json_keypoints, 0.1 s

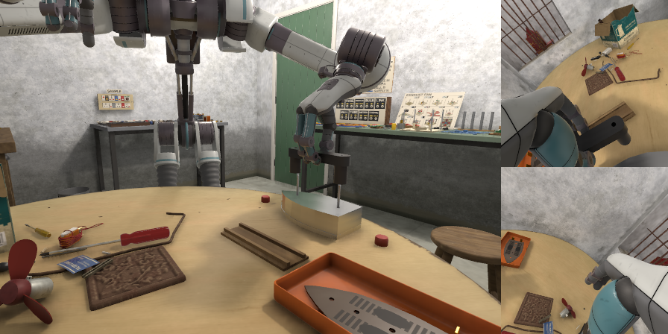R 613 -211 423, 0 0 -100, 100 0 0, 119, tips 21 -14 152, 30 130 154, 6 130 155. L 665 244 186, 0 1 -100, -43 90 1, 22, tips 21 -35 152, 30 -77 154, 5 -79 154. Base. Camera 1236 -54 291, -95 25 -21, 25 97 0
{"right": {"points": [612.8, -211.4, 542.6, 543.1, -211.6, 422.7, 682.1, -211.4, 422.5], "thumb": [21.3, -13.6, 151.9], "index": [30.0, 129.6, 153.6], "middle": [5.7, 130.3, 154.5]}, "left": {"points": [665.2, 242.3, 306.3, 656.3, 262.7, 186.4, 674.6, 224.3, 186.1], "thumb": [21.0, -35.0, 152.5], "index": [30.4, -77.0, 154.2], "middle": [5.4, -78.8, 153.8]}, "base": [0.0, 0.0, 0.000]}

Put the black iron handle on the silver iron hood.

{"right": {"points": [612.5, -211.5, 542.3, 542.9, -211.9, 422.4, 681.9, -211.7, 422.2], "index": [30.0, 129.5, 153.6], "middle": [5.7, 130.2, 154.5]}, "left": {"points": [635.3, 231.5, 308.8, 628.5, 244.4, 188.9, 640.4, 219.4, 188.7], "thumb": [23.9, -58.0, 145.5], "index": [29.6, -61.1, 148.8], "middle": [5.7, -72.2, 151.4]}, "base": [-0.1, 0.0, 0.000]}
